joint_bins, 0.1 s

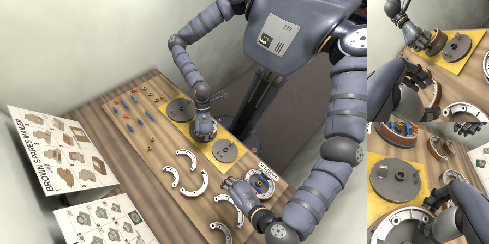R joints 46 30 -78 105 43 -52 18, 436 19 73, -4 3 -100, 54 84 0, 17, tips 15 30 124, 24 62 125, 6 62 125, -10 42 56, -22 42 51. L joints 55 33 -42 46 99 -102 -113, 566 272 143, 2 -24 -97, 44 87 -21, 40, tips 15 -19 124, 21 -74 126, 4 -74 125, -12 -75 122, -27 -77 109. Torso joints 787. Base. Camera 806 239 800, -39 -40 -83, -75 66 3

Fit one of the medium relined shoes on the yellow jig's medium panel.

129 128 128 127 131 129 126 5 128 128 128 128 128 128 128 128 128 128 128 128 128 128 128 128 128 128 128 128 128 128 107 128 128 128 128 128 128 128 128 128 128 128 128 128 128 128 128 128 128 128
